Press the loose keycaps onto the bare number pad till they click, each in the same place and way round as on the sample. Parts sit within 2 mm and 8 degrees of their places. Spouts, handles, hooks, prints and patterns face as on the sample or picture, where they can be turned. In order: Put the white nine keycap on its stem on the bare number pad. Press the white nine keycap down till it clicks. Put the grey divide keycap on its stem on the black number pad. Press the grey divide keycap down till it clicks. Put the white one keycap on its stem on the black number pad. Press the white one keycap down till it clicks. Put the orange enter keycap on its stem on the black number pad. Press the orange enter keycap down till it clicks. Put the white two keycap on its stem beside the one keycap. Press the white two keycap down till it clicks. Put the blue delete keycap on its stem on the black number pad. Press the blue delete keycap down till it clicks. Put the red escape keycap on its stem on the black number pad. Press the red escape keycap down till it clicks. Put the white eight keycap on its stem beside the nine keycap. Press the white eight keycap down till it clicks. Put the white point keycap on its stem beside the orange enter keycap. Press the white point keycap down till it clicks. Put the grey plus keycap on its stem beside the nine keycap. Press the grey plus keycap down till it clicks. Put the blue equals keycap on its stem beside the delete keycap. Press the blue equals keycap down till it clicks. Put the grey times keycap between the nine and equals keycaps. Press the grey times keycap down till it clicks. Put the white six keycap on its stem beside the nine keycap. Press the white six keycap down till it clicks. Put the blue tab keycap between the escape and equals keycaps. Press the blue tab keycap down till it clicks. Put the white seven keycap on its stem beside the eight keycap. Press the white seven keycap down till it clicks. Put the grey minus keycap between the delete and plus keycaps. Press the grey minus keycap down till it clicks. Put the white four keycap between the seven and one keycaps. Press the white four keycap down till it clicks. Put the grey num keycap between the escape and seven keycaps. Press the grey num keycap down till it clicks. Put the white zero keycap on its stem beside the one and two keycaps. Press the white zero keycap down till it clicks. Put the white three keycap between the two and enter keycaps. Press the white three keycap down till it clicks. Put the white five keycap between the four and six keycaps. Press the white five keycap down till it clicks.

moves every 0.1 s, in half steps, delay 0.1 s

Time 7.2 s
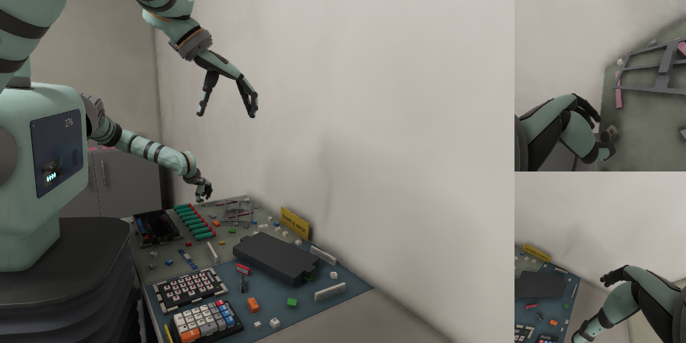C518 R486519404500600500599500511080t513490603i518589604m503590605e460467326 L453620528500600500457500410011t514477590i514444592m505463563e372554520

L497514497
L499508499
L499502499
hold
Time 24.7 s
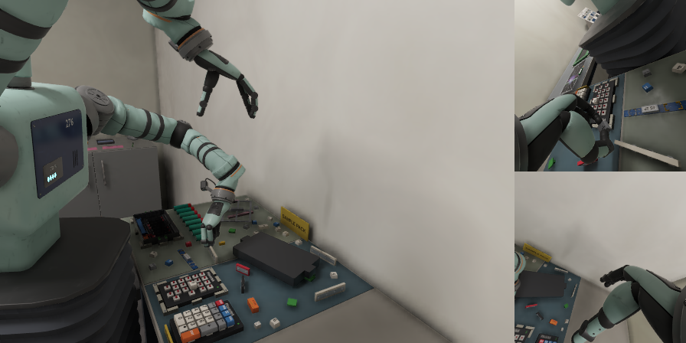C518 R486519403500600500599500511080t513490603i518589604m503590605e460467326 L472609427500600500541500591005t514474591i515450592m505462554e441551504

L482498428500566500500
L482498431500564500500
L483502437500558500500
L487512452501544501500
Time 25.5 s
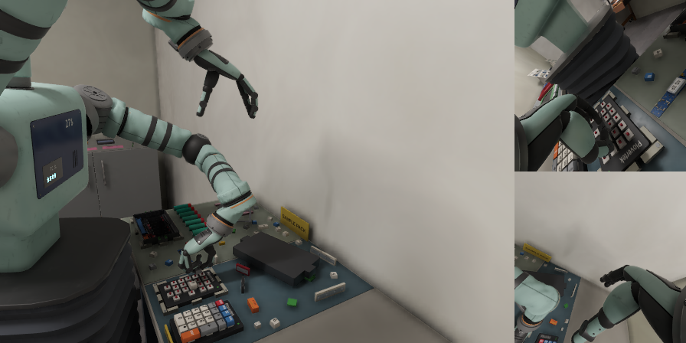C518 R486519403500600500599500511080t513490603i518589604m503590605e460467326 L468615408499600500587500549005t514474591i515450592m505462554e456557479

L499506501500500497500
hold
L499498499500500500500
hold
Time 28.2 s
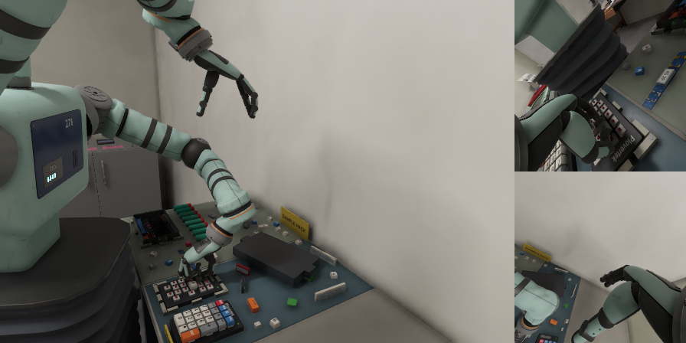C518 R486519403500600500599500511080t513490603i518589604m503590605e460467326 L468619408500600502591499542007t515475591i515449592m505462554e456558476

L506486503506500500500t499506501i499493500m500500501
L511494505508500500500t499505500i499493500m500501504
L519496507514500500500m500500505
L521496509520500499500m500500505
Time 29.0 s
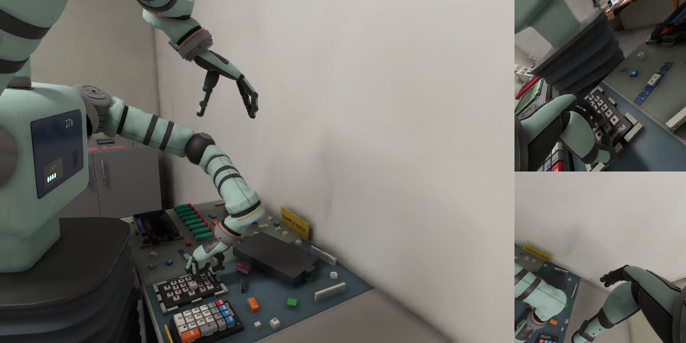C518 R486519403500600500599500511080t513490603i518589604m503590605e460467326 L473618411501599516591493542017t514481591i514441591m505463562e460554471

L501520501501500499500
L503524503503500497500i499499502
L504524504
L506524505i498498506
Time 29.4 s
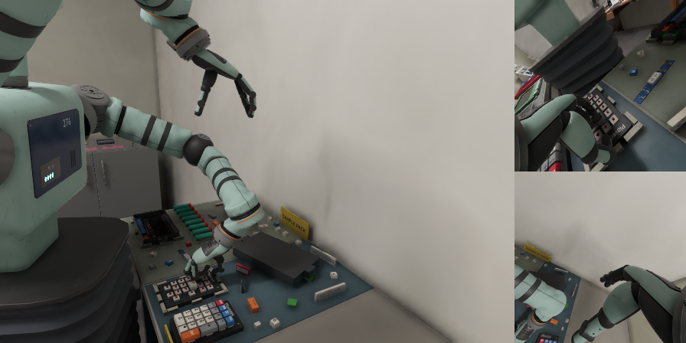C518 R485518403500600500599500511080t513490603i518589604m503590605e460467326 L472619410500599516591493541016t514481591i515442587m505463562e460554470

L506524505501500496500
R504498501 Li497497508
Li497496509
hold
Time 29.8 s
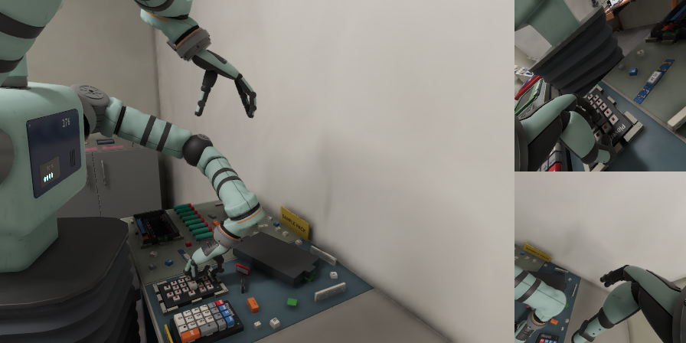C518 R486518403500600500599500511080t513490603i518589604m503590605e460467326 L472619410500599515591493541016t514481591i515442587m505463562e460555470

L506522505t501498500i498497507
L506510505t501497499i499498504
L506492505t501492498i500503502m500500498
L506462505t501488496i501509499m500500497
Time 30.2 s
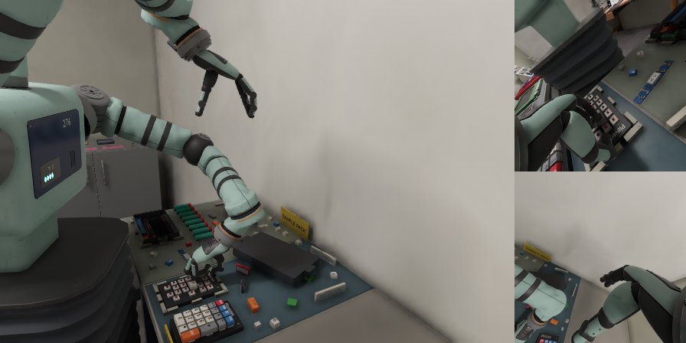C518 R486519403500600500599500511080t513490603i518589604m503590605e460468326 L473618411501599516591493541013t514478590i514441590m505463562e460554471

L503436506500496497500t501488496i502512496
L506436517499486499500t499505502i499497502m500500502
L518450533499474499500m500500502
L536472556497458500500t499510503
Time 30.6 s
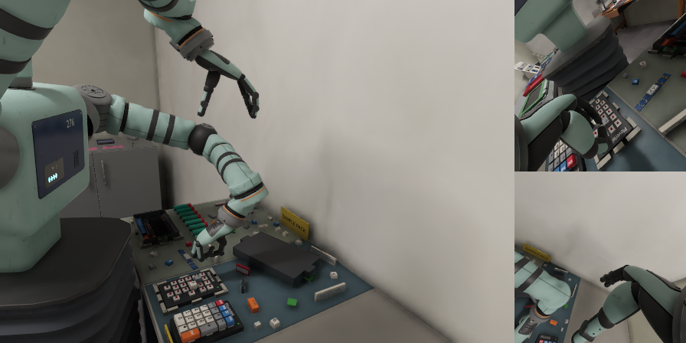C518 R487519403500600500599500511080t513490603i518589604m503590605e460467326 L476607414501599515587492548005t515472589i515447590m505463561e461547475

L550488572494444500500m500500501
L559496583496436499500i500499500
L561498587496434499500
L558498587494434497500
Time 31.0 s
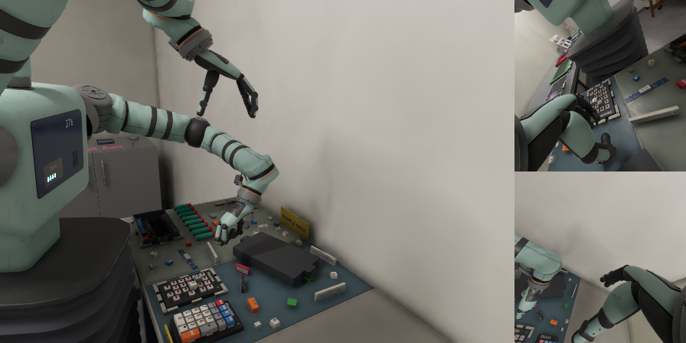C518 R487519404500600500599500511080t513490603i518589604m503590605e460467326 L489605433495599510553494585014t514479591i514442592m505463562e453545493

L558498587496434496500
L558498587497434494500
L556498586498434493500
L558498585498432493500e471490531
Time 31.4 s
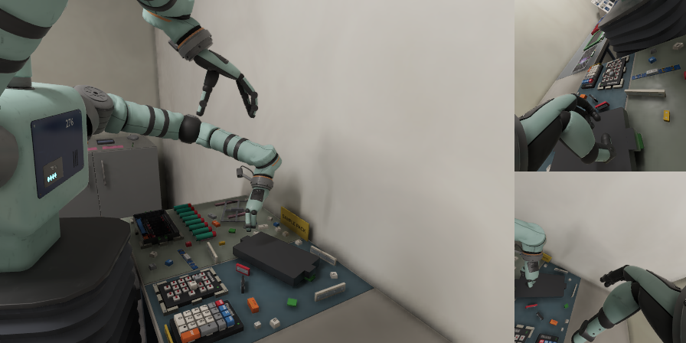C518 R486518404500600500599500511080t513490603i518589604m503590605e460467326 L502605452494600504504496600014t514479591i514442592m505463562e444544503

L559498586498432493500e477490525
L558502585498434493500e481498518
L556510580498436493500e488504510
L550528569501444493500
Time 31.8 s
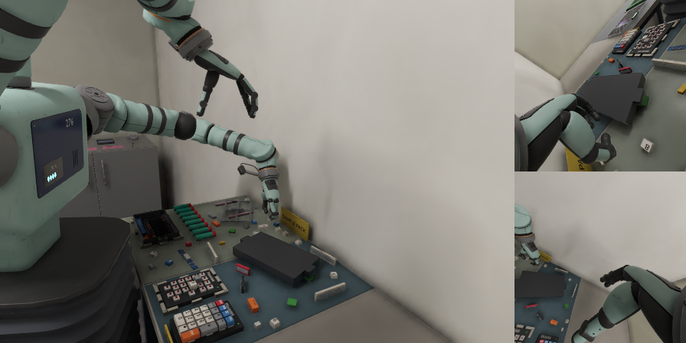C518 R486519404500600500599500511080t513490603i518589604m503590605e460467326 L514606470497600500460499591014t514479591i514442592m505463562e440543507

L538548555503454494500
L524556533501470496500
L512556514501486496500
L503546500
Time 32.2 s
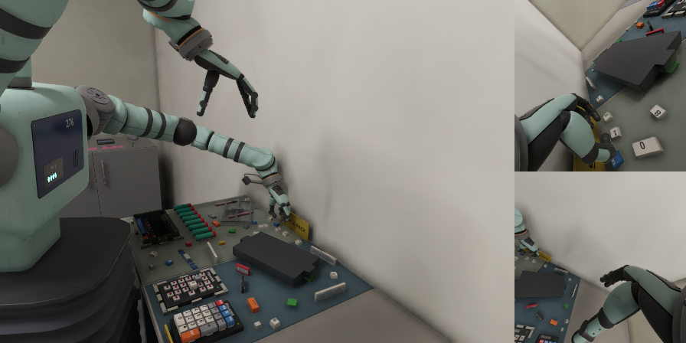C518 R486519404500600500599500511080t513490603i518589604m503590605e460467326 L522617481500600499434500575014t514479591i514442592m505463562e440548506

L498532496
L497518494
L497506494
hold
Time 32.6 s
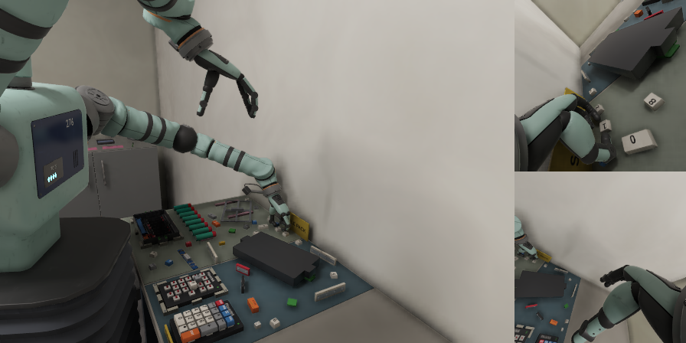C518 R486519404500600500599500511080t513490603i518589604m503590605e460467326 L522623481500600500434500575014t514479591i514442592m505463562e441553503

hold
hold
L498500496501502501500t500497500i500503500
L498502493t501495500i501505500
L497502494500502500500
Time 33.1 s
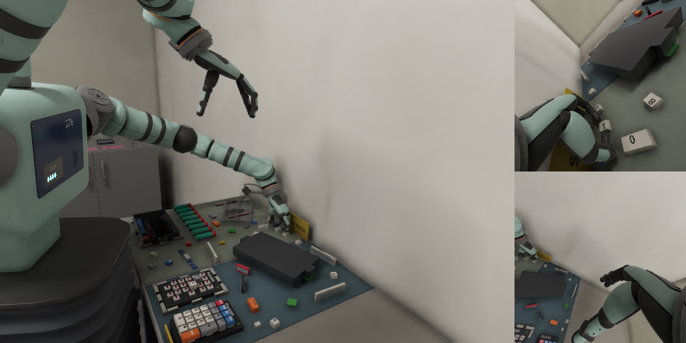C518 R486519404500600500599500511080t513490603i518589604m503590605e460467326 L522623481500600500434500575014t514479591i514442591m505463562e441553502

Li501505500
Lt500498500i500505500
Li501505500
Lt500498500i501505500
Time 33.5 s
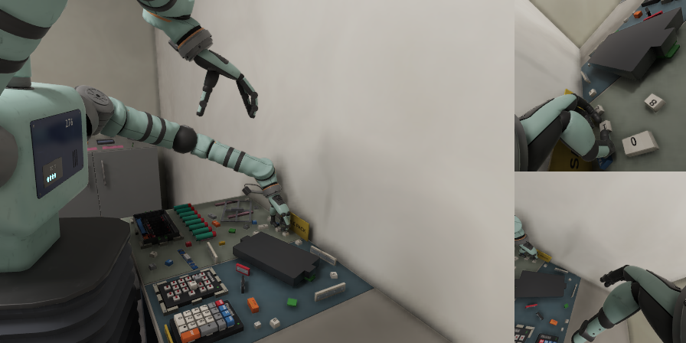C518 R486519403500600500599500511080t513490603i518589604m503590605e460467326 L523623480501600499434501575006t515474591i515447592m505463562e441553502

Lt500501500i500501500
Lt500500499i500501499
Lt500498498i500503498m500500497
hold
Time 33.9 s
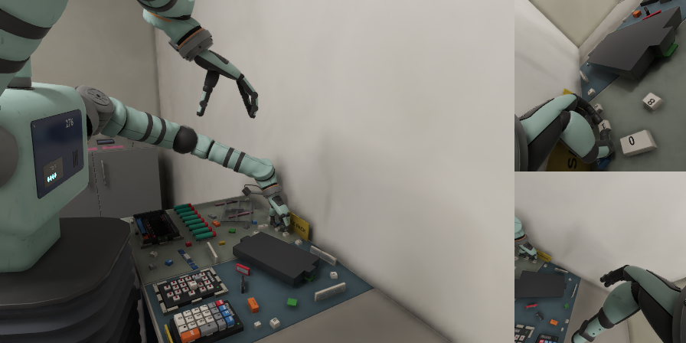C518 R486519404500600500599500511080t513490603i518589604m503590605e460467326 L522624480501600500435501576006t515475590i515449592m505463562e441553502

Lt501497499i501504499
Lm500500497
L499494499t500497500
L497482497m500500497
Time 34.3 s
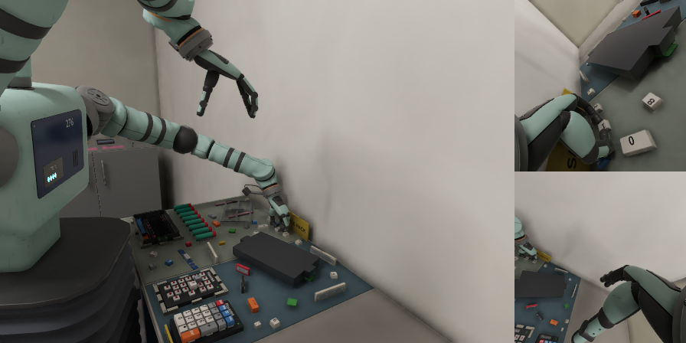C518 R486519404500600500599500511080t513490603i518589604m503590605e460467326 L522624480500600500435500576005t515474590i515449592m505463558e441553502

L497464497t500496499i500504498m500500497
L494440495500504500500
L488426486500508500500
L474432470500518500500e492458523
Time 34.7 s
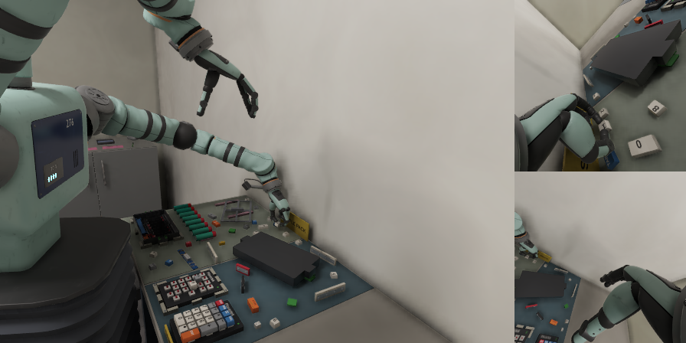C518 R486519404500600500599500511080t513490603i518589604m503590605e460467326 L522617480500600500435500576005t515474590i515449592m505463555e440549505

L456444453500530500500
L442466437499542501500
L433484426500550503500
L428492419499554501500
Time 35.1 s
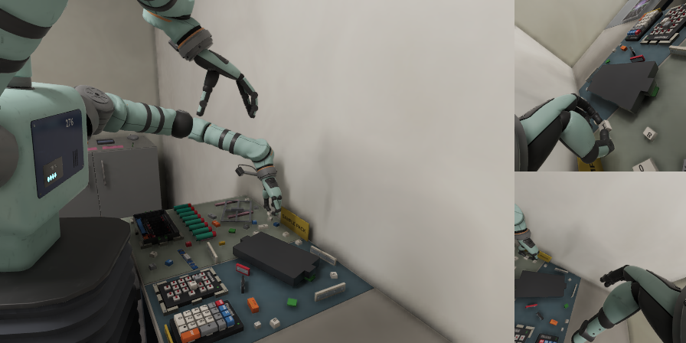C518 R486519404500600500599500511080t513490603i518589604m503590605e460467326 L511605469501600500458500591005t515474590i515449592m505463555e436542511

L427496417499554501500
L426498419499554501500
L426498419499556501500
L425498416499556501500e524504481
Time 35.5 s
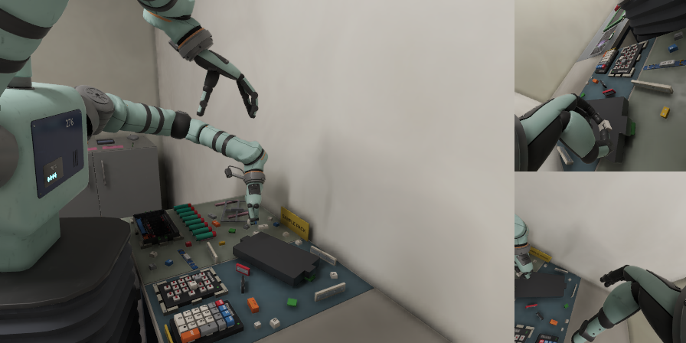C518 R486519404500600500599500511080t513490603i518589604m503590605e460467326 L496605451501600500497500600005t515474590i515449592m505463555e437544510

L425498416500556503500e528506477
L427498417500554503500e529514469
L427498417499554501500e533516465
L426498419500554500500
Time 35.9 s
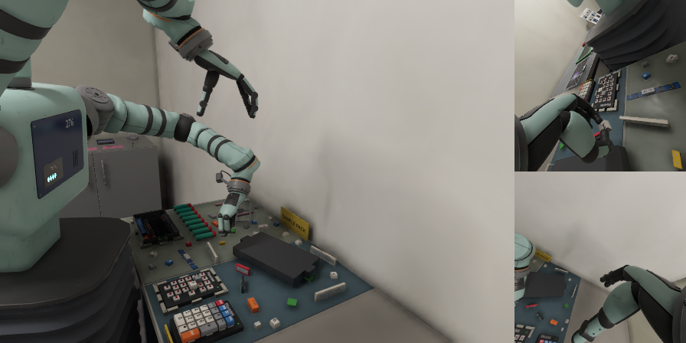C518 R486518404500600500599500511080t513490603i518589604m503590605e460467326 L480605433500600500538499592005t515474590i515449592m505463555e443545504

L426500419500554500500
L428496419499554501500
L430498423500552503500
L439506434500544500500
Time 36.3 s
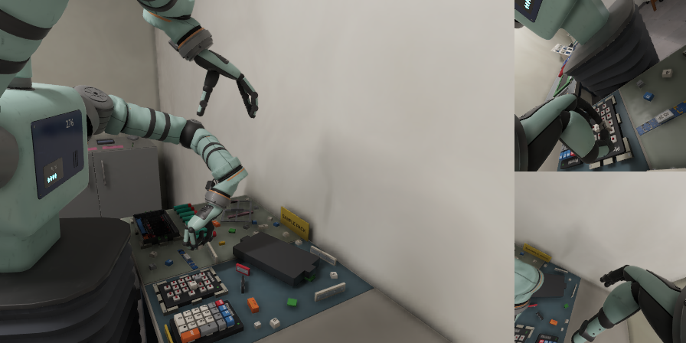C518 R486519404500600500599500511080t513490603i518589604m503590605e460467326 L465605418501600500569500572005t515474590i515449592m505463555e450548495

L450514448500536500500
L468526467500522500500
L485538483499510501500
L493536496
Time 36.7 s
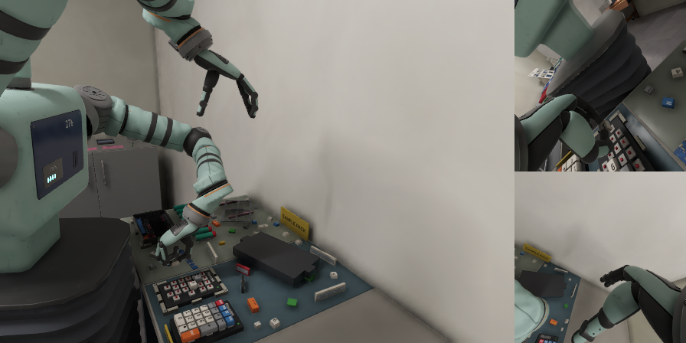C518 R486519403500600500599500511080t513490603i518589604m503590605e460467326 L454610406500600500586499550005t515474590i515449592m505463555e455554482

L497528500
L499518499
L499506499
hold
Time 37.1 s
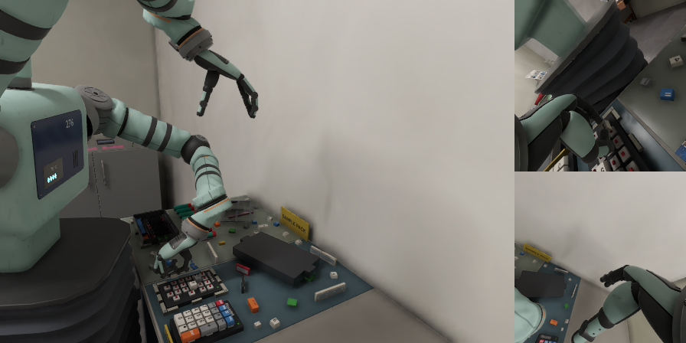C518 R486519404500600500599500511080t513490603i518589604m503590605e460467326 L454616405500600500587500549005t515474590i515449592m505463555e454557482

hold
L500502500500494500500
L500506500500490500500
L499508499
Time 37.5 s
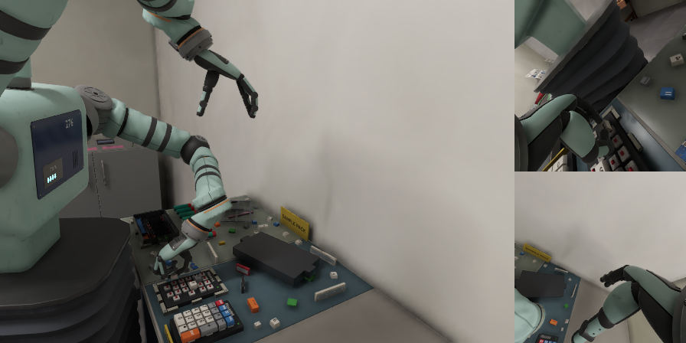C518 R486519403500600500599500511080t513490603i518589604m503590605e460467326 L454617405500600500585500552005t515474590i515449592m505463555e453558482

L499510499501498499500
L499508499
hold
L497500500
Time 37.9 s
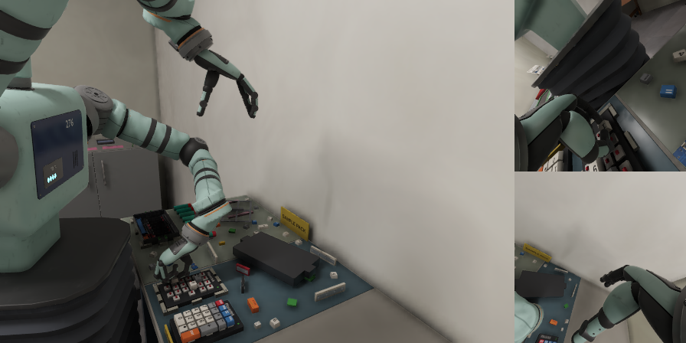C518 R486519403500600500599500511080t513490603i518589604m503590605e460467326 L454619405500600500584500554005t515474590i515449592m505463555e453559482

hold
hold
hold
Lt500498500i500503499
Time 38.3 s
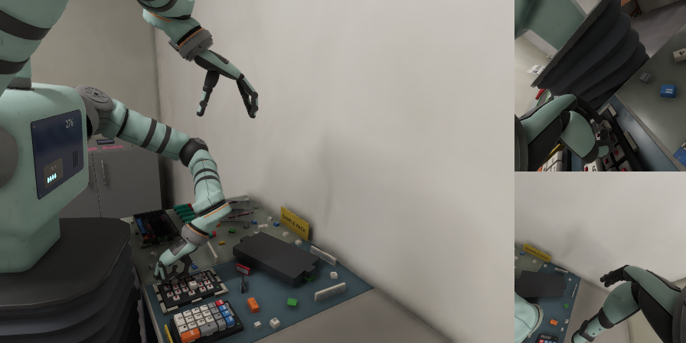C518 R486519403500600500599500511080t513490603i518589604m503590605e460467326 L454619405500600500584500554005t515474590i515449592m505463555e453559482

L499498499503500500500t501500500i500501500
Lt500501500i500499500
L500496500t500502500i500498500
L500490500t500503500i500497499
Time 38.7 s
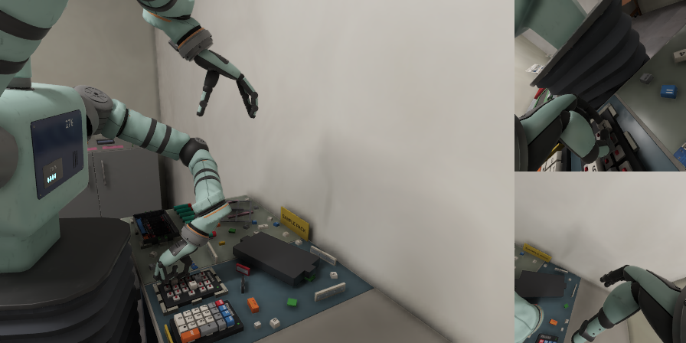C518 R486519403500600500599500511080t513490603i518589604m503590605e460467326 L454619405500600502584499554006t515475590i515448592m505463555e453559481

L499484501503500500500t499503500i499497500
L504486504504500501500t499506500i499493500m500500503
L510492507507500501500t499504500m500500505
L516496509516500501500m500500505
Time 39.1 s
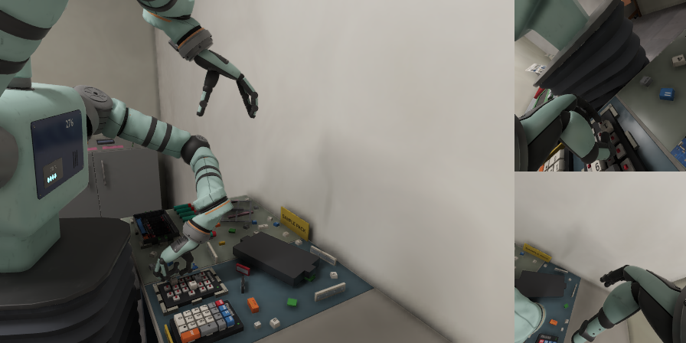C518 R486519403500600500599500511080t513490603i518589604m503590605e460467326 L456617406499600505584498554015t514480590i514442592m505463557e455557481

L519498512518500501500m500500504
L514500508513500501500m500500503
L506504503507500501500
L501508501504502498500
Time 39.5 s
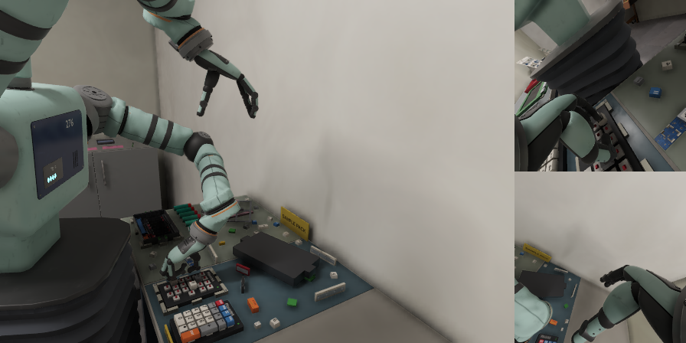C518 R486519403500600500599500511080t513490603i518589604m503590605e460467326 L459618408498599515584493553016t514480590i514441591m505463562e458554477

L499514501
L500518503
L502522504503500497500
L503522506i499498504
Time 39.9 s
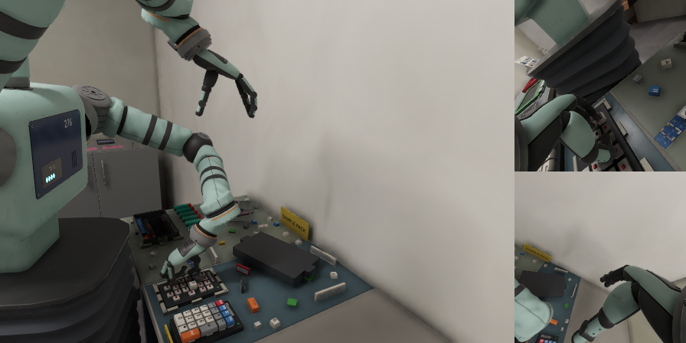C518 R486518403500600500599500511080t513490603i518589604m503590605e460467326 L459619408499599516585493553015t514480590i515442587m505463562e458555476

L504522507
Li498496507
hold
L504522507i498495508
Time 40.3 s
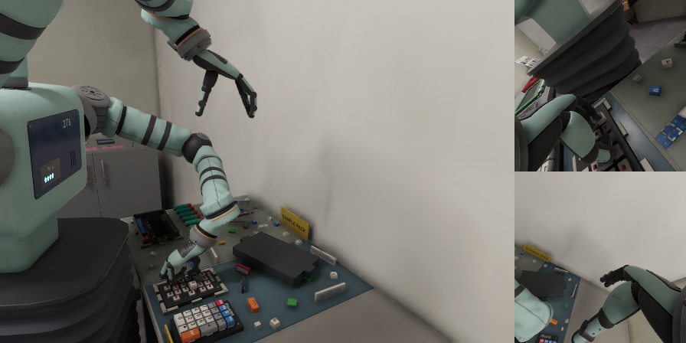C518 R486519403500600500599500511080t513490603i518589604m503590605e460468326 L459619408498599515585494552015t514480590i515442587m505463562e458555476

Li498495509
L504520507t500504500i497490509
L504508507t499506500i496486509
L504494507i496485508
L502474504i496486506
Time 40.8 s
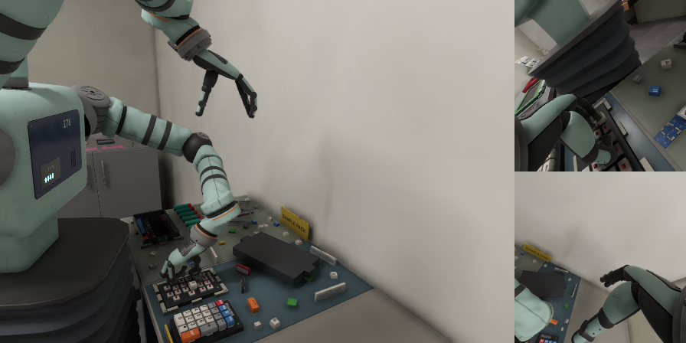C518 R486519403500600500599500511080t513490603i518589604m503590605e460468326 L459618408498599516585493552019t514483590i514440590m505463562e458554477

L496454504501498496500i497487503
L496452516500488497500i500499498
L500464533499478499500i501507496
L505482559496464499500i501508496
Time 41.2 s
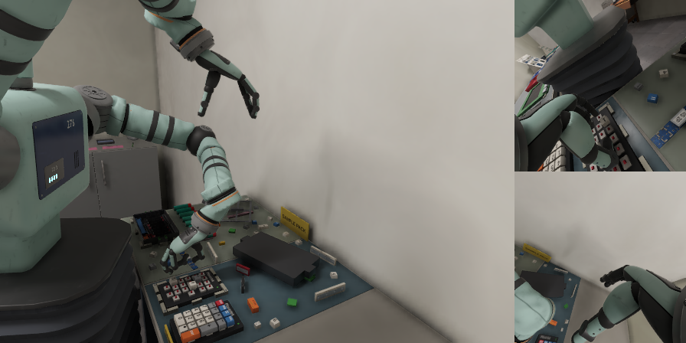C518 R487519403500600500599500511080t513490603i518589604m503590605e460467326 L460611411499599516583492556029t513486590i512427596m505463562e458549481

L509494583496452499500i501505497
L513498597496444499500
L511498602494440497500
L511498602494438497500
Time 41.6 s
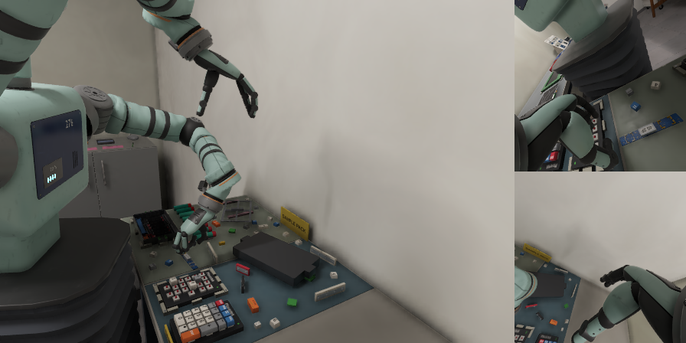C518 R486519404500600500599500511080t513490603i518589604m503590605e460467326 L462609430495599511553493584025t513487590i513435591m505463562e441545507

L511498602496438496500
L510498600496438496500
L510498600497438494500
L511498602498438496500
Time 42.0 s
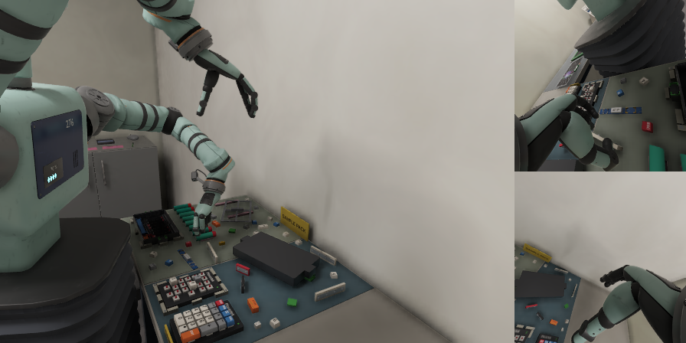C518 R486519404500600500599500511080t513490603i518589604m503590605e460467326 L465609450494600504514496599025t513487590i513435591m505463562e424540519

L511498602498440496500
L511500599498440493500
L510504592498442493500e447462513
L506518578500452494500
